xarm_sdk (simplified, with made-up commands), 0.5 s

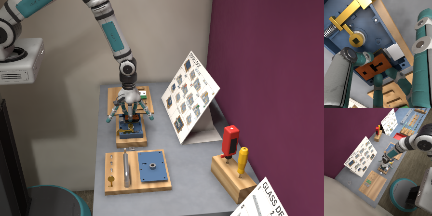R 535 -27 883, 0 2 -100, 3 100 2, 31, tips 0 -25 146, 98 -32 141, 13 18 145, -13 18 145, -96 -31 142. Base. Camera 452 -1350 1713, 15 85 -51, 99 -16 2
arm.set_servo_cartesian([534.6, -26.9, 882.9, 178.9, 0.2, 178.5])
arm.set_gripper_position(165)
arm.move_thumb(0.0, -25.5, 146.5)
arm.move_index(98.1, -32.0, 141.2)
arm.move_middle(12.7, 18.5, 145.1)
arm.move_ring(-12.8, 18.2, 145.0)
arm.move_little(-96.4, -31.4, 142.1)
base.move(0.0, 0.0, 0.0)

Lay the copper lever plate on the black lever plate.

arm.set_servo_cartesian([534.1, -26.5, 874.6, 180.0, 0.7, 178.7])
arm.set_gripper_position(86)
arm.move_thumb(0.0, -2.5, 133.5)
arm.move_index(100.3, -32.6, 140.1)
arm.move_middle(14.7, 2.5, 139.1)
arm.move_ring(-14.9, 1.4, 139.3)
arm.move_little(-96.0, -31.4, 142.3)
base.move(-0.1, 0.1, 0.0)
